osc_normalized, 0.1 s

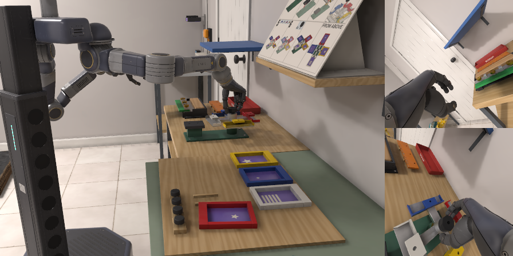R 516 -495 114, 0 0 -100, 99 -11 0, 46, tips 15 16 124, 24 77 125, 6 77 125, -10 40 64, -21 39 58. L 562 117 162, 63 -11 -77, -72 30 -63, 27, tips 15 -26 124, 24 -68 125, 6 -68 125, -10 -40 66, -22 -39 60. Base. Camera -716 -1370 517, 71 63 -31, 66 -75 -2

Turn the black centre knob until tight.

[0.000, 0.000, 0.000, -0.005, -0.001, 0.233, 0.05, 0.000, 0.000, 0.000, 0.000, 0.000, 0.000, 0.000, 0.000, 0.000, 0.000, 0.000, 0.007, 0.000, 0.000, 0.000, 0.000, 0.000, 0.000, 0.000, 0.000, 0.000, 0.44, 0.000, 0.000, 0.000, 0.000, 0.000, 0.000, 0.000, 0.000, 0.000, 0.000, 0.000, 0.000, 0.000, 0.000, 0.000, 0.000, 0.000, 0.000]
